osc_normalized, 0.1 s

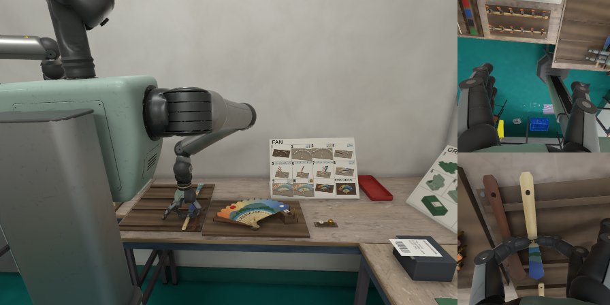R 409 -94 6, 1 1 -100, -1 100 1, 9, tips 0 -15 129, 23 102 129, 0 11 131, -23 102 129. L 418 360 415, -1 0 -100, 0 -100 0, 126, tips 0 76 145, 23 -74 147, 0 -74 147, -23 -74 147. Base. Camera -510 -392 632, 94 11 -33, 10 -99 -5

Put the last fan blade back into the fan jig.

[0.002, 0.001, 0.021, 0.000, 0.000, 0.000, 1.00, 0.000, 0.000, 0.000, 0.000, -0.010, 0.007, 0.000, -0.007, -0.004, 0.000, -0.010, 0.007, 0.000, 0.000, 0.000, 0.000, 0.000, 0.000, -1.00, 0.000, 0.000, 0.000, 0.000, 0.000, 0.000, 0.000, 0.000, 0.000, 0.000, 0.000, 0.000, 0.000, 0.000, 0.000]
